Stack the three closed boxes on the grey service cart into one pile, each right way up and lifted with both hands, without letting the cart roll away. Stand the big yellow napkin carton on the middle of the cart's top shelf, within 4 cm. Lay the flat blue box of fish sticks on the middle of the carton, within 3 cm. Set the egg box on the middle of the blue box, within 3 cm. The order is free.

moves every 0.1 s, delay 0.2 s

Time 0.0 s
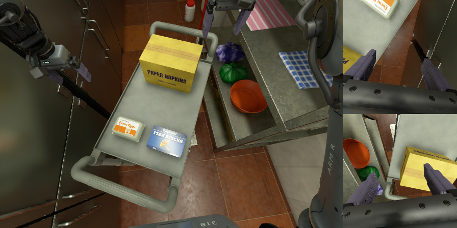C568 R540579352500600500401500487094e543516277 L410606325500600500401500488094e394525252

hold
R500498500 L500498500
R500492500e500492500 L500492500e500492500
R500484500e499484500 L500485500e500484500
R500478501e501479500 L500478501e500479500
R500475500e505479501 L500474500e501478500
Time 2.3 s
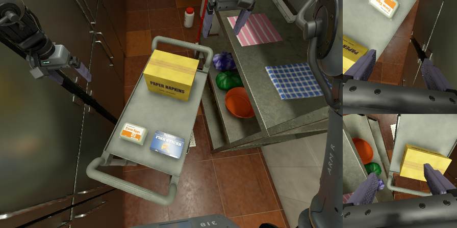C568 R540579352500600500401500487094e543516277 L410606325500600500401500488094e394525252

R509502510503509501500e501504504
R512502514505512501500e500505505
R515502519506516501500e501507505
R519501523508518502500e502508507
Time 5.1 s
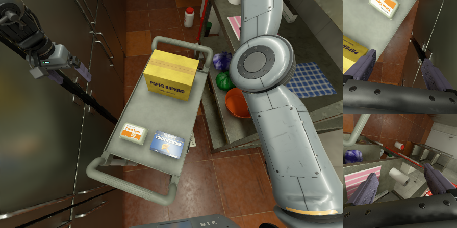C568 R548566416491563577446431549094e544554294 L410606325500600500401500488094e394525252

R484517495494497501500e499508501
R489514495495498501500e499505501
R493509497497499501500e499503500
R496506499e500501501
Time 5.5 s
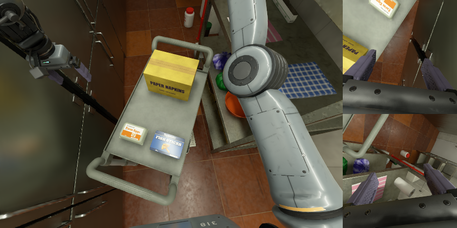C568 R539574414486569571445435553094e542559294 L410606325500600500401500488094e394525252

Re500501500
hold
hold
hold
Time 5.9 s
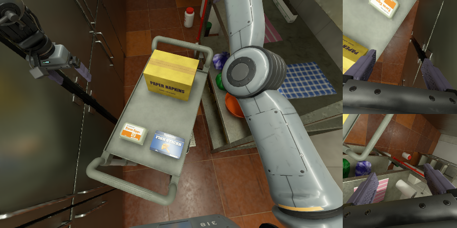C568 R538576414485571569446436554094e542559294 L410606325500600500401500488094e394525252

hold
R503498501
R509495505502502500500e504503502
R516490509505504499500e504509503
R522487512507504499500e506512501
R527480514510505498500e507514503
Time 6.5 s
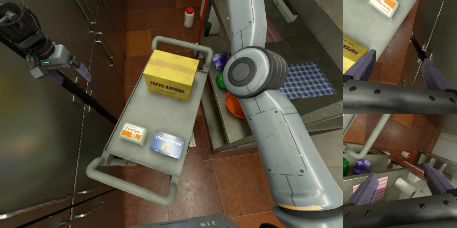C568 R540574415487569571446435554094e543559295 L410606325500600500401500488094e394525252

R529476514511505497500e510517502
R528472512513504497500e511522503
R524468510514503496500e512524504
R516467506514502494500e516526502
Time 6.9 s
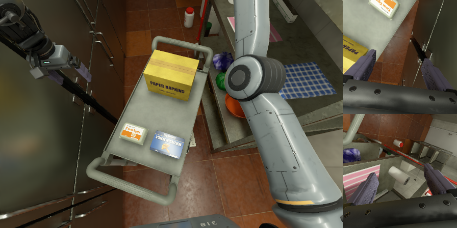C568 R552565421495558581448429547094e547566296 L410606325500600500401500488094e394525252

R505469501514499492500e517529501
R492474496514496491500e516532499
R476482491512493490500e519533497
R461494484510490488500e520534496
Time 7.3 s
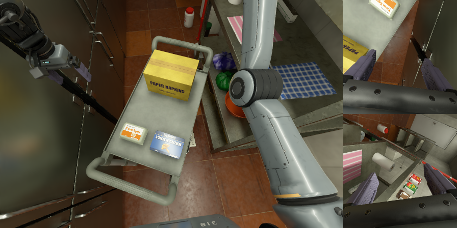C568 R557551423500540592441426532094e553576297 L410606325500600500401500488094e394525252

R449510478506488487500e520534493
R439527471503486486500e520534491 L499500500
R434545464500484485500e521534489
R434562457496483484500e522531488
